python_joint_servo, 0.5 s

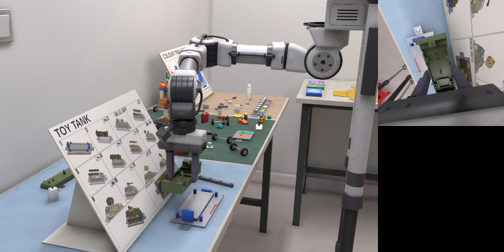R joints -4 93 -97 102 -89 82 14, 534 411 84, 0 0 -100, 100 2 0, 52. Torso joints 661. Base. Camera 167 1378 520, 33 -90 -28, -94 -34 1
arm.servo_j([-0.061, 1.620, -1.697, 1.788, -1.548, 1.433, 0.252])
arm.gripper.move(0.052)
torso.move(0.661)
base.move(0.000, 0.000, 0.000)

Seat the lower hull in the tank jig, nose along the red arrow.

arm.servo_j([-0.094, 1.579, -1.766, 1.866, -1.621, 1.379, 0.359])
arm.gripper.move(0.043)
torso.move(0.658)
